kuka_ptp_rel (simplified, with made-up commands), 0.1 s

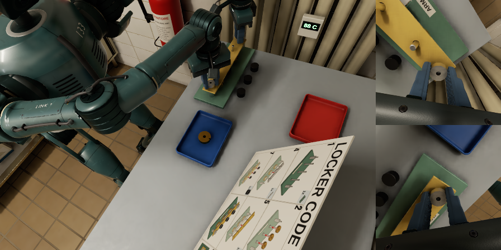R joints 100 -18 -94 59 -78 89 -60, 426 172 80, 0 0 -100, -69 -72 0, 23. L joints 107 72 -103 100 96 -93 63, 435 392 80, 0 0 -100, -57 82 0, 25. Torso joints 268. Base. Camera 650 -254 655, -33 39 -86, 89 44 -14

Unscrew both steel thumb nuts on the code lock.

R: PTP_REL {A1 -0.31, A2 0.05, A3 0.46, A4 0.07, A5 -0.55, A6 0.27, A7 -11.33}
R: GRIP(0.3)
L: PTP_REL {A1 -0.41, A2 0.35, A3 0.60, A4 0.20, A5 -0.06, A6 0.17, A7 11.04}
L: GRIP(0.0)
